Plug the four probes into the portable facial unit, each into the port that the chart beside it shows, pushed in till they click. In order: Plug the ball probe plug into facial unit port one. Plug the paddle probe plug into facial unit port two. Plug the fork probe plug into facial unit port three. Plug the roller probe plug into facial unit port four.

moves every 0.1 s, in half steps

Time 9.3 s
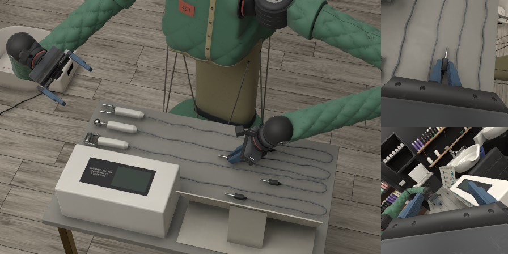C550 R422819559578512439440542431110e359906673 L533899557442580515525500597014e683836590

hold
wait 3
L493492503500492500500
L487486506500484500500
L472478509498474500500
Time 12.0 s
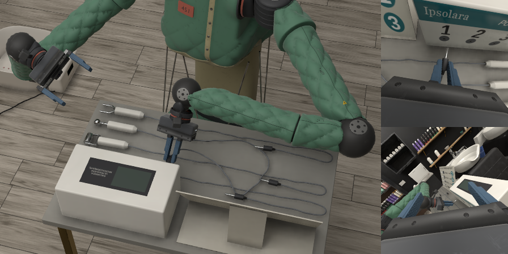C550 R422819559578512439441542431110e359906673 L484887545477580444407500537014e616850540

L499500494498474500500
L500498498498486500500
hold
hold
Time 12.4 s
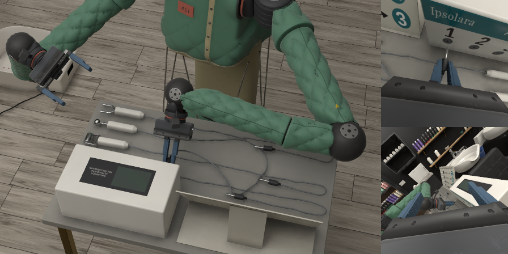C550 R422819559579512439441542431110e359906673 L484887544484579441403500526014e612851539

L502498502
hold
L502498500
L504498501
hold
L502498502
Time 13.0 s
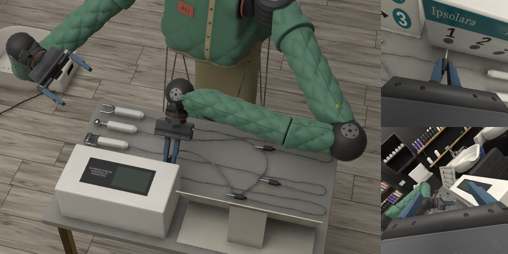C550 R422819559578512439441542431110e359906673 L484888544484579441403500526014e612851539

hold
hold
L498496489500498500500
L496496479500496500500
L496496477
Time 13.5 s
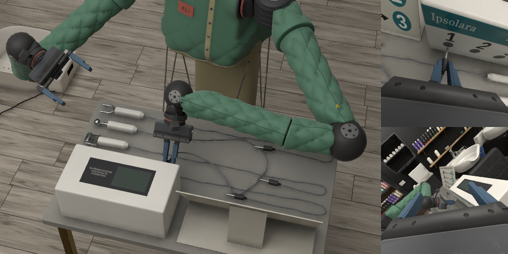C550 R422819559578512439441542431110e359906673 L484888541486579441403500524014e612851539

L496496481
L494496478
L494498476
L493498474
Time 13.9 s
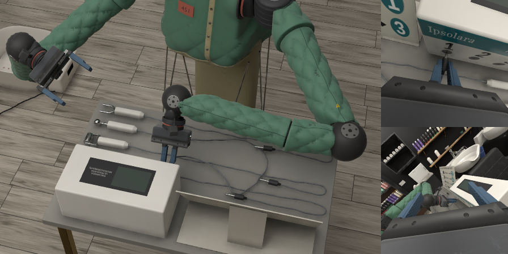C550 R422819559579512439441542431110e359906673 L483887537486579441403500524014e612851539

L493500474
L492500476
L494498476
L496498481
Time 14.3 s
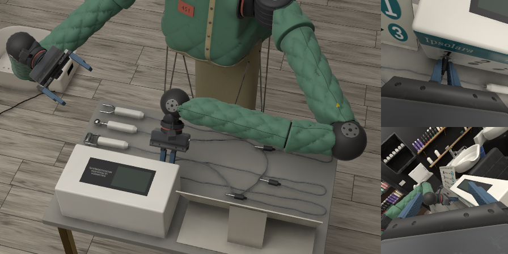C550 R422819559579512439441542431110e359906673 L482887533486580442403500525014e612851539

L497498485
L499498496e494498499
L502498502e498500500
Le498500500
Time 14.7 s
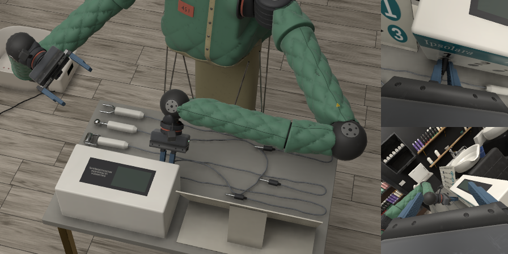C550 R422819559579512439441542431110e359906673 L481888533485580441403500524014e612850539

hold
L502496502
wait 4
L501494504
hold
hold
L501494504500500500513
hold
